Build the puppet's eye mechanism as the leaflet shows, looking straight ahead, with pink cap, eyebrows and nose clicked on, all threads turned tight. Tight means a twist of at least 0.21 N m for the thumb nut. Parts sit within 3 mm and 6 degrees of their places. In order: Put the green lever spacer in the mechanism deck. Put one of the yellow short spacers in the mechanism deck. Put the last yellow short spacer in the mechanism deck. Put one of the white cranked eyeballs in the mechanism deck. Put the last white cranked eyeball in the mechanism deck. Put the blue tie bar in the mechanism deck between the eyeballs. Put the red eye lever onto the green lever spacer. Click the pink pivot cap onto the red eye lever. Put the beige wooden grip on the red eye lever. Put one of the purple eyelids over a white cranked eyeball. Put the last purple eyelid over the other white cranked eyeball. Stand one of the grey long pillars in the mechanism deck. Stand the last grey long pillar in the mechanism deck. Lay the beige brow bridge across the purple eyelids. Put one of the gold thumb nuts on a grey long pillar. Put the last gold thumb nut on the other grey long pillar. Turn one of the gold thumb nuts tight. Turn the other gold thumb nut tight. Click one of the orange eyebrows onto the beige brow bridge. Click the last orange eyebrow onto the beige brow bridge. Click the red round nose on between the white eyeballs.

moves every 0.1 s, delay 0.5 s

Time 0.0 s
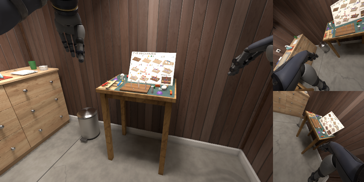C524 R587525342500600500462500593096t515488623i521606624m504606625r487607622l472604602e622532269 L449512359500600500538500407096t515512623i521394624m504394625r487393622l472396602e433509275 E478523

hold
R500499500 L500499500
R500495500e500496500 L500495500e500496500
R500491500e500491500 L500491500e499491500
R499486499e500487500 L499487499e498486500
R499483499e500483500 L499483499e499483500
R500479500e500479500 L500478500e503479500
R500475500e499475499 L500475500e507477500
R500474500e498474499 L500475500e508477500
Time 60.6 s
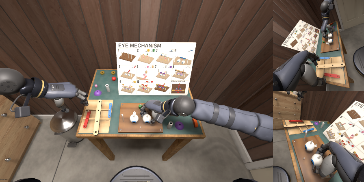C553 R511639318480597484439500579036t515520624i524572625m506571625r490542556l478542551e612590278 L435608317500600500413500451057t515494626i522410627m505433618r490460566l479461560e358552250 E500552

Rt503515497i498490498m501495499r500501499
hold
hold
hold
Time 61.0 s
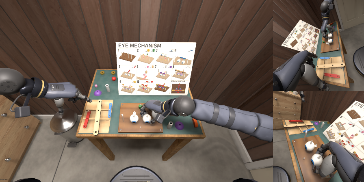C553 R511639318480597484439500579036t515520624i524572625m506571625r490542556l478542551e612590278 L435608317500600500413500451071t515511623i516394624m506456577r490460566l479461560e358552250 E500552

hold
hold
Rt500507499i499495499m500497499 L504500504498504499500t499490502i499514502
Rt500501500i500499500m500499500 L510504510496509499500t499486502i499518502
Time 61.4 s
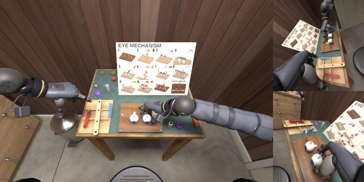C553 R511639318480597484439500579037t516520624i523572625m507571625r490543556l478542551e612590278 L435608317500600500413500451072t515513623i516394624m506456574r490460566l479461560e358552250 E500552

Rt500498500i500502500m500502500 L516518517494515499500t500486501i500515501
Rt501497500i500503500m500503500 L520532521492519498500i500511500e516518551
Rt501497500i500504500m500504500 L523539523492521498500i500511500e522521555
R500498500t500495500i500505500m500506500r500499502l500499501 L523538523492520498500i500511500e527522553
R500488500t499497500m500505500r500498506l501497503 L521536520493519498500t500498498i500511500e530523547
R502477500r500499504l501498505 L517533517494516499500t500491500i500512500e529521538
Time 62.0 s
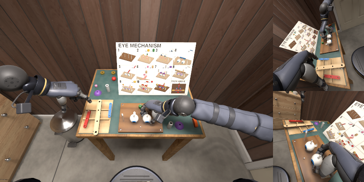C553 R511639318480597484439500579038t515520624i523573625m507572625r490543556l478542551e612590278 L437609319501600498410500457059t514505624i515407626m506456574r490460566l479461560e359554255 E500552

R512469499501497499500r500497504l500499503 L511526510496510499500t500489500i500511500e521518523
R523467498503494497500r500499505l500500502 L505518505499505500500t500489500i500506500
R533471498504492497500l500501503 L502509501500502500500t500490500i500504500
R539478497504491496500r500501503l500500503 Lt500489500
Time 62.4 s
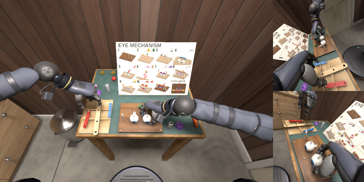C553 R511638318480597484439500579048t516515624i523578625m507578625r490542557l478541551e612589278 L447626329501599483401499488042t515496625i515423626m506456574r490460566l479461560e372565282 E500552

R542482498505491496500r500500502 Lt500489500
R543483498505491496500r500500501l500500502 Lt500497499i500504499l500500499
R542483498505490496500 Lt500497500i500500499l500499500
R542482498505490495500l501500501 Lt500497500i500499500
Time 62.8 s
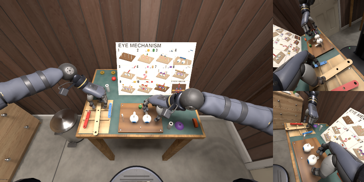C553 R516627318482597486436500576051t515514624i523579625m507580625r490539562l478539555e616582277 L451635332499598478400500502026t515485625i515433626m506456574r490460566l479461560e378570288 E500552

R542482498505491495500
R542483498504491496500
R536486499504492496500 Ll500501500
R527489499503493497500
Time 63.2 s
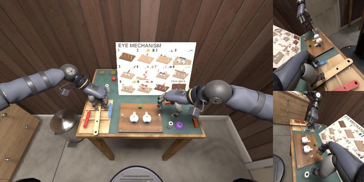C553 R534619317490599491426498567051t515514624i523579625m507580625r490540566l478539558e627569266 L451636332499598478400500503013t515474625i515436626m506456574r490460566l479461560e378571289 E500552

R515494499
hold
hold
hold
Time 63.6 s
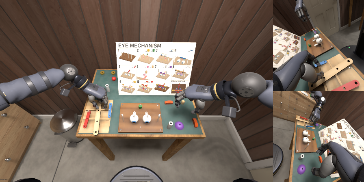C553 R554610316498600498417499555051t515514624i523579625m507580625r490540566l479540559e634556249 L451636333499598478400500502011t516471625i515435626m506456574r490460566l479460560e378571289 E500552

L506500500
L512501500
L518502500500500501500
L520504499
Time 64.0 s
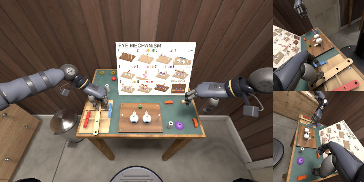C553 R560608316500600500414500551051t515514624i523579625m507580625r490540566l479540559e634554246 L451636333499598478400500502011t516471625i515435626m506456574r490460566l479461560e378571289 E500552

L517510500
L511516500500499500500
L505518500
L501517499
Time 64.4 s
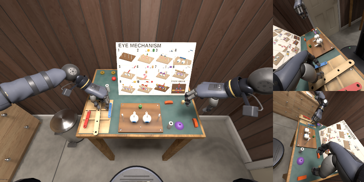C553 R560608316500600500414500551051t515514624i523579625m507580625r490540566l479540559e635554247 L454636333499598478400500502011t516471625i515435626m506456574r490460566l479461560e380571290 E500552

L500513499
R500500500 L500509500e502500502
Le501498502
hold
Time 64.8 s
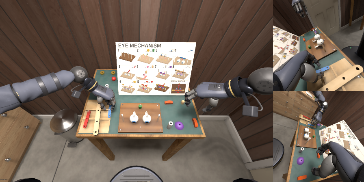C553 R560608316500600500414500551051t515514624i523579625m507580625r490540566l479540559e634554247 L460640332498598478400499502011t516471625i515435626m506456574r490460566l479461560e383574293 E500552

hold
hold
hold
Lt499495500i500505500
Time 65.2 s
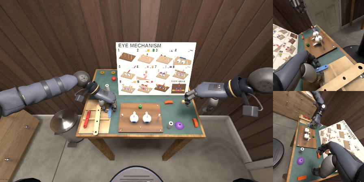C553 R560608316500600500414500551051t515514624i523579625m507580625r490540566l479540559e634554247 L461647332498598478400499502011t516471625i515435626m506456574r490460566l479461560e385576293 E500552

Lt499494500i500506500
Li501506500
Lt500495500i501506500
Lt500497499i500504499
Lt501492497i501508497m500500498r500499498l500499498
L500499500t501490496i501509496m500500497r500500497l501500497
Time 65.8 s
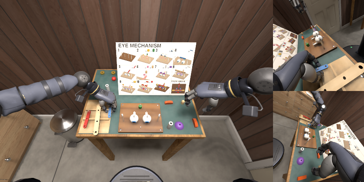C553 R560608316500600500414500551051t515514624i523579625m507580625r490540566l479540559e634554247 L461646332498598478400499502007t515469625i515437626m506456574r490460566l479461560e385576293 E500552

L500491500m500500497r500500497l501500497
L502482499500497500500t501490497i501509497m500500497r500500497l501499497
L512478499499487499500m500500497r500500497l501500497
L523480498497476497500m500500497r500500497l500500498
